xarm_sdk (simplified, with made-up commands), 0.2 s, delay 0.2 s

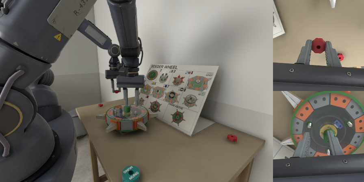R 409 -17 117, 0 0 -100, -79 62 0, 34. L 427 215 125, 0 0 -100, -99 14 0, 26. Base. Camera 175 -487 300, 47 85 -24, 87 -49 -2
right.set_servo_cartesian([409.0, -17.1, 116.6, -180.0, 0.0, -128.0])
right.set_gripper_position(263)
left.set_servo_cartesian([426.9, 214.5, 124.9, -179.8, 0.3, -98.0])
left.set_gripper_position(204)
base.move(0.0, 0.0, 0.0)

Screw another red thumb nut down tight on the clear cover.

right.set_servo_cartesian([454.7, -116.4, 116.3, -179.9, -0.1, -114.2])
left.set_servo_cartesian([433.7, 96.1, 140.4, -180.1, 0.0, -58.2])
left.set_gripper_position(2)
